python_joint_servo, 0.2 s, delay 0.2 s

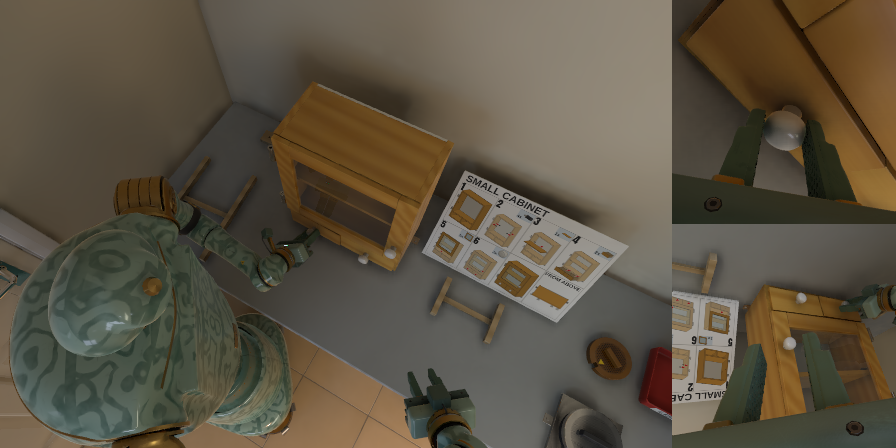R joints 66 34 -28 85 138 -128 0, 534 -190 329, 2 66 -75, -100 5 2, 30. L joints -1 24 -42 118 -15 -113 -16, 380 273 55, 66 62 -43, 72 -35 60, 30. Torso joints 358. Base. Camera 363 -218 1181, 8 41 -91, 98 -20 -1
right.servo_j([1.149, 0.596, -0.480, 1.479, 2.402, -2.239, -0.001])
right.gripper.move(0.030)
left.servo_j([-0.024, 0.423, -0.730, 2.055, -0.257, -1.978, -0.275])
left.gripper.move(0.030)
torso.move(0.358)
base.move(0.000, 0.000, 0.000)

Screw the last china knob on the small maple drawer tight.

right.servo_j([1.150, 0.597, -0.481, 1.479, 2.403, -2.239, 0.000])
left.servo_j([0.116, 0.545, -0.914, 2.057, -0.045, -2.176, -0.920])
left.gripper.move(0.027)
